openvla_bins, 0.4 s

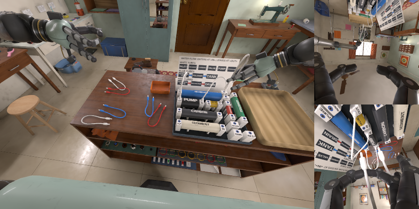R 383 -142 577, -62 20 76, -52 63 -58, 0, tips 0 -12 130, 23 78 145, 0 5 131, -23 77 145. L -189 -226 393, 98 1 21, -13 -76 64, 42, tips 0 31 129, 23 -102 129, 0 -29 131, -23 -102 129. Base. Head 6 50. Camera 1475, 0 -63 -77

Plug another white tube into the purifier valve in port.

113 156 169 128 127 130 0 128 129 128 128 128 128 128 126 127 128 128 128 128 128 128 128 128 128 86 128 128 128 128 128 128 128 128 128 128 128 128 128 128 128 128 128
